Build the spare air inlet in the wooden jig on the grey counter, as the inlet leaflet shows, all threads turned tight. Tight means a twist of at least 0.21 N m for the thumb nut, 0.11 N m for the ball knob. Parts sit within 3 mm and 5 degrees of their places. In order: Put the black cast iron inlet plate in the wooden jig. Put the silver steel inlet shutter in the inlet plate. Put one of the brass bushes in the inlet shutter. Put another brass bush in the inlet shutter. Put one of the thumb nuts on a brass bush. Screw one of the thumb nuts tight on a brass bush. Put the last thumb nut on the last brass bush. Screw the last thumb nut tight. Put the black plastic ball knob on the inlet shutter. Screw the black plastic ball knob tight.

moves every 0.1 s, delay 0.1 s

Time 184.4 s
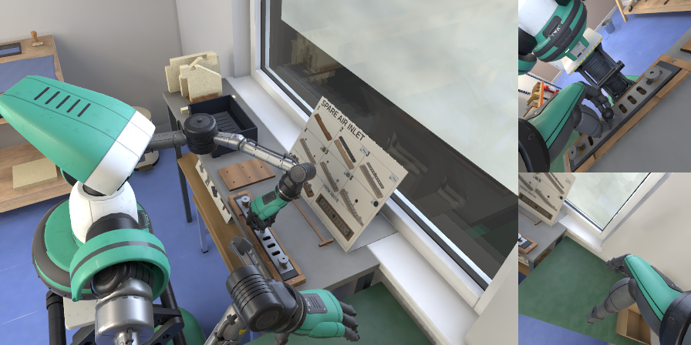C541 R517658335500600500592500538096t515488623i521606624m504606625r487607622l472604602e449676303 L499726453499600499598501520020t514472624i524436625m506438625r490457556l478458551e455676496

L500500501501466499500t500501500i500498500m500497500
L500500501500452500500t500503500i500496500m500496500e483501540
L500499501500443500500t501505500i500495500m500494500r500502504l500501504
L500499501500441500500t501503500i500497500m500496500l500501503e469498551
L499499501499440499500t501501500r500502507l501502506
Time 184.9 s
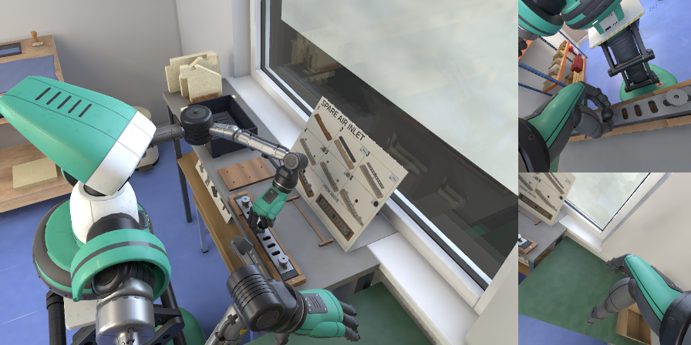C541 R517658336500600500592500538096t515488623i521606624m504606625r487607622l472604602e449676303 L499727453499600501569500572029t514476625i524432626m506432625r490458556l478459551e449676510

L499499500499440499500l500500503e462490546
L499499500499441499500r500500504l500500503
L500498499499443499500r500500502l500500502e468476528
L500499499499447499500r500500502e474465517
L500499499499453499500r500500502
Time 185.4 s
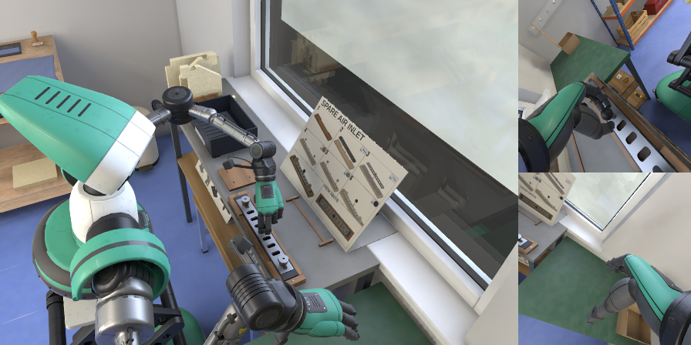C541 R517658336500600500592500538096t515488623i521606624m504606625r487607622l472604602e449676303 L499727453499600501476499597032t515477625i524430626m506430625r490459564l478460557e433670529

L499499500499457499500l501500501e486456498
L499499500500459499500
L499499499500461499500e499474490
L500500499500461499500l500501501e505498495
L500500500500455499500e513512494
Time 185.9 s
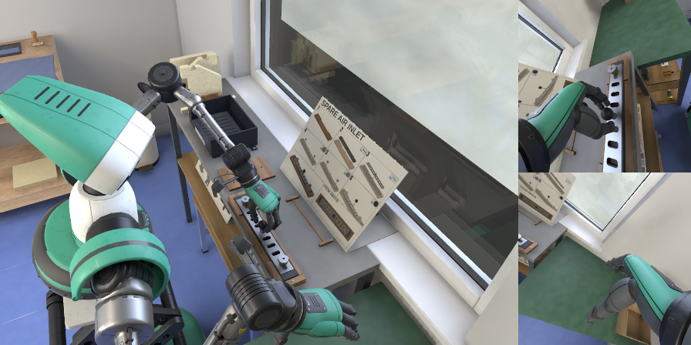C541 R517658335500600500592500538096t515488623i521606624m504606625r487607622l472604602e449677303 L499727453499600500413499550031t515477625i524430626m506430625r490459566l479460559e428652528

L501499500500447499500
L501498499500442499500
L501498498500441500500e533491459
L500499499501441500500
L500500500501441500500t500498500i500502500m500501500
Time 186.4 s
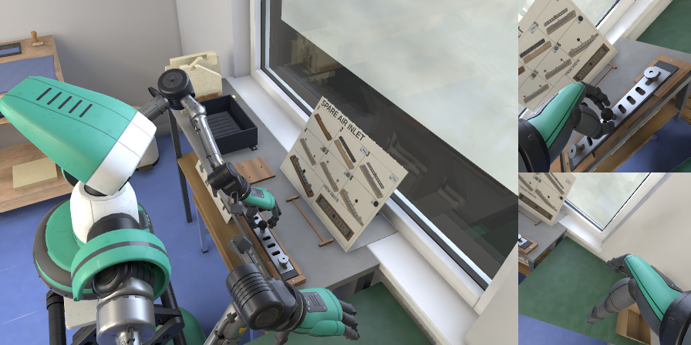C541 R517658336500600500592500538096t515488623i521606624m504606625r487607622l472604602e449676303 L499726453500600499408499461031t515477625i524430626m506430625r490459566l479461560e441652515

L499501500501440501500t500494500i500506500m500505500e529507454
L500500500500441501500
L499499499501457501500t500495500i500506500m500505500
L499500499501479501500t501500500i500506500m500505500
Li499506500m500501500
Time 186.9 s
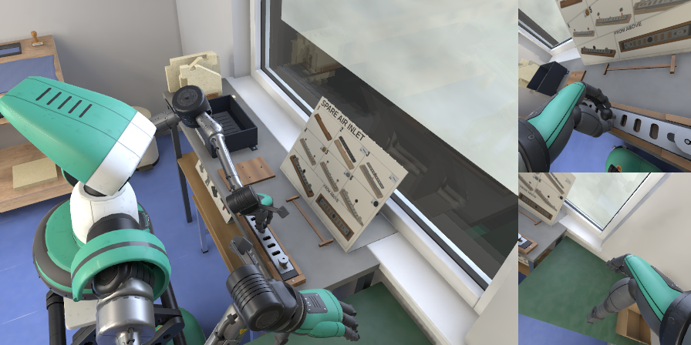C541 R517658336500600500592500538096t515488623i521606624m504606625r487607622l472604602e449677303 L500726453500600500468500405022t514472625i524436626m506434626r490459566l479461560e450656499

L498500500t501496499i499502499m500502499
Lt501490497i499503498m500503498r500500498l500499498
L499500499500503501500t501485496i499505498m500506498r500500497l501500497
L499500499500513501500l501499497
L499500500500527500500t500491498i499505499m500504498r500500497l501499497e491492516
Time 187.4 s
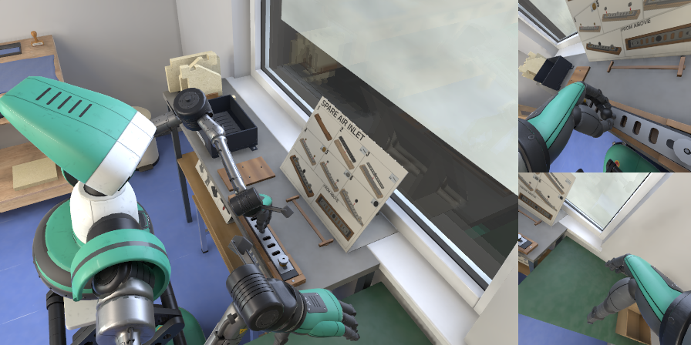C541 R517658335500600500592500538096t515488623i521606624m504606625r487607622l472604602e449677303 L499726452499600500470500405019t515470624i524438626m506435625r490459564l479461557e450656499

L499500500500542500500t500492498m500505498r500500497
L499499500500552500500t500491498i499506498l500500498e478491537
L499500500500558501500t500489497m500506498r500500497l500500498
L499500500500559501500t500488497i499507498l500500498e468498546
L499500500499559500500r500499497l500499498
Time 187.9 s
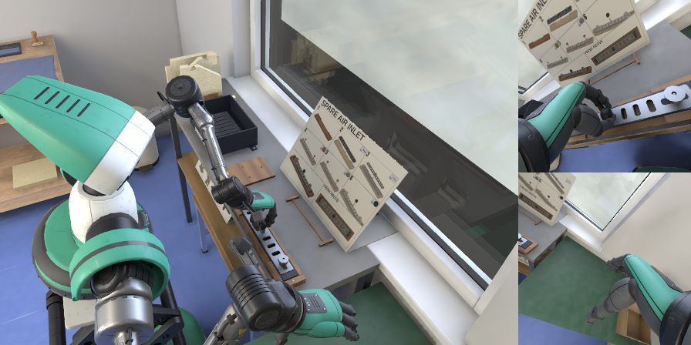C541 R517658336500600500592500538096t515488623i521606624m504606625r487607622l472604602e449676303 L499727452499600501411499455019t515470624i524438625m506435625r490460560l479460554e440653517

L499499500499558500500l500499498
L499500501499553500500r500499498e473510530
L499500501499549500500l500499499e480503518
L499500501499545500500
L500500500499542500500m500507498r499499499
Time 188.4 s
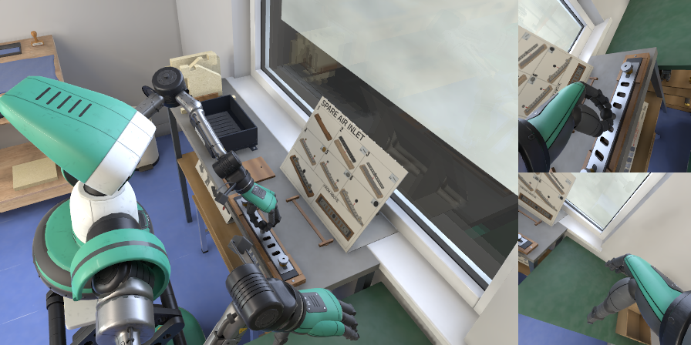C541 R517658336500600500592500538096t515488623i521606624m504606625r487607622l472604602e449677303 L499727452499600501407499536018t515470624i524438625m506435625r490458557l478459552e429655529

L500500500499541500500e500532510
L500499500499543500500e506549507
L500500501500548500500e513553499
L500500501500552500500
L500500500500556500500
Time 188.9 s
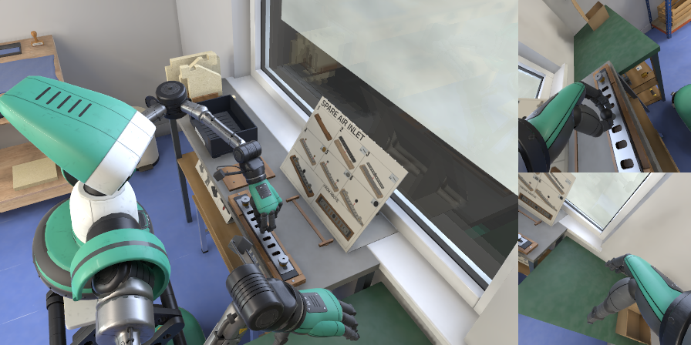C541 R517658336500600500592500538096t515488623i521606624m504606625r487607622l472604602e449676303 L499726453499600501456499590018t515471624i524439625m507436625r490458556l478458551e430672532

L500500500500558501500
L501500500500559501500e536507459
L500500500500560500500e536497454
L500500500501560500500
L500500500502559500500e529492448
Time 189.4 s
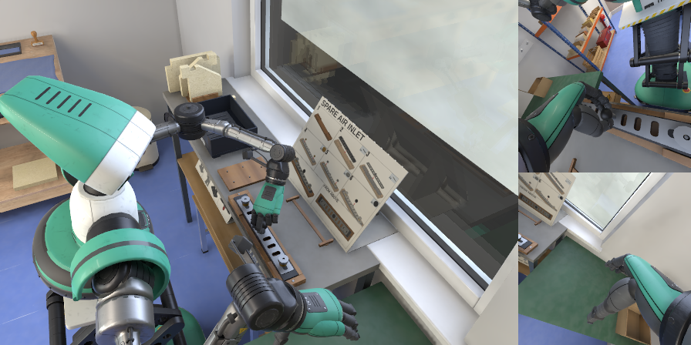C541 R517658336500600500592500538096t515488623i521606624m504606625r487607622l472604602e449676303 L499726453500600499559501580018t515471624i524439625m507436625r490458556l478458551e448679512

L500500499502559500500e524488449
L500500499502549500500t500493498i499503499m500503499e516483459
L500500500502527500500t500499500i500501500m500499500
L500500500502504500500t499500500i500499500
L500500501502486500500t499501500i500498500m500498500
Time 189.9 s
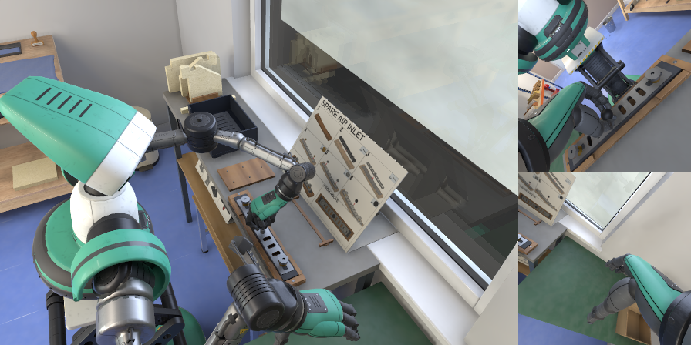C541 R517658336500600500592500538096t515488623i521606624m504606625r487607622l472604602e449677303 L499726453499600499598501520020t516472625i524439625m507437625r490458556l478458551e455675497

L500500501501471499500t499501500i500497500m500497500e493500521
L500500501501456499500t499501500i500497500m500496500
L499500501501446499500t500504499i500493500m500495500r500501502l500501501e477500547
L499500501500441500500t500503500r500502506l501502505
L500499501500440499500t500501500l500501503e467494550
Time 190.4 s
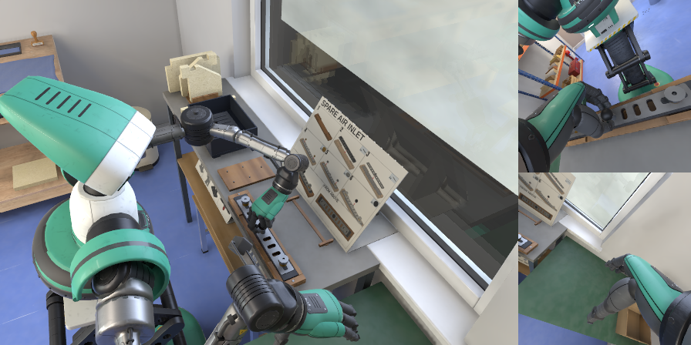C541 R517658336500600500592500538096t515488623i521606624m504606625r487607622l472604602e449676303 L499727452499600501567500575029t515476624i524433625m507431625r490458557l478459552e447675513

L500499500500440499500l501502504
L500499500500441499500r500500502l501502503e464484539
L500499500499442499500r500500502
L500499500499446498500r500500502l500500502e471466520
L499499500499452498500r500500502e479458508
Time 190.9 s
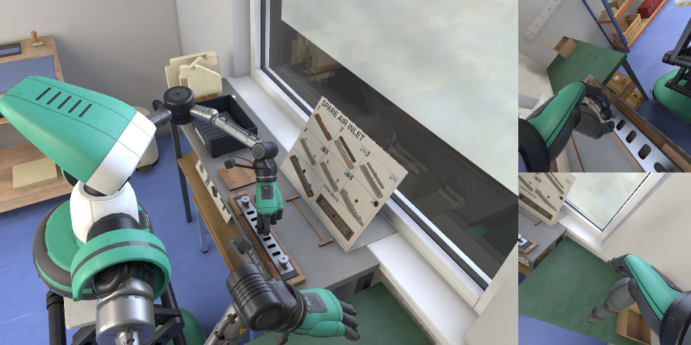C541 R517658336500600500592500538096t515488623i521606624m504606625r487607622l472604602e449677303 L499727453499600501482498598031t515476625i524430625m507430625r490460563l479462557e434670529

L499498500499458499500r500500502l500500501
L500499500500460499500l500500501
L500499499500461499500
L499500499500462500500e502482490
L499500500500460500500e508505496
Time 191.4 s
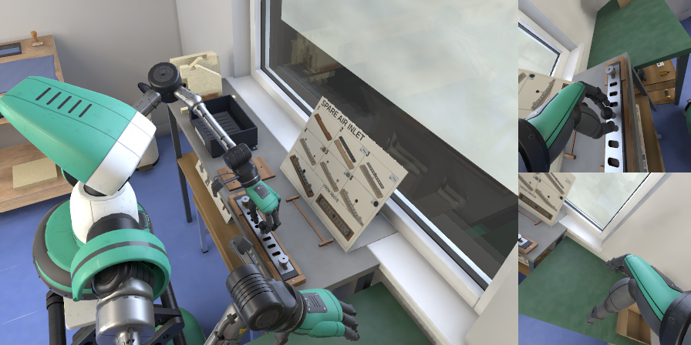C541 R517658336500600500592500538096t515488623i521606624m504606625r487607622l472604602e449677303 L499727453499600500420499560031t515476625i524430625m507430625r490460566l478461559e427650528

L501500500500452499500
L502499500500445499500
L501498499501441499500
L500499499501441500500e533494456
L500500499501441500500
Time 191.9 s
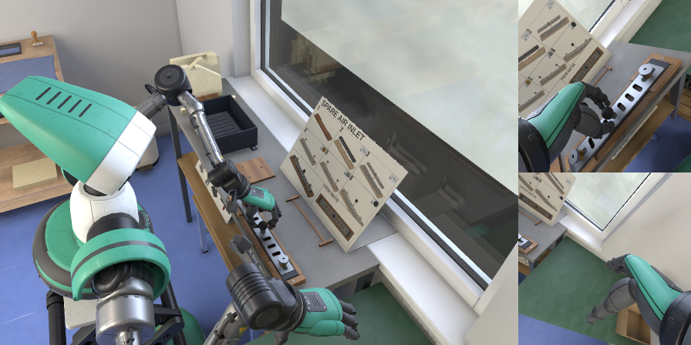C541 R517658336500600500592500538096t515488623i521606624m504606625r487607622l472604602e449676303 L499726453500600499404499471031t515476625i524430625m507430625r490460566l478461559e439650515

L500500500501441500500t500495500i499504500m500504500e529501453
L499500500501440501500t500494500i499506500m500505500
L499500500501447501500t500494500m500505500
L499500499501468501500t501499500i500506500m500505500
L499500500501488501500i500501500m500505500
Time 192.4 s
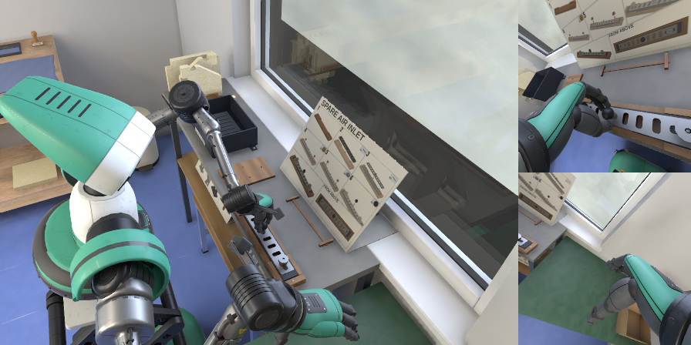C541 R517658336500600500592500538096t515488623i521606624m504606625r487607622l472604602e449676303 L499726452500600500462500407023t514472625i524435626m507434625r490460566l478461559e449652499

Lt501496499i500502499m500502499
Lt501490497i499503498m499502498r500500499l501499499
L499500499500500500500t501486496i499505498m499503498r500500497l501499497
Lt500489498
Li499506499r500500497l501500497
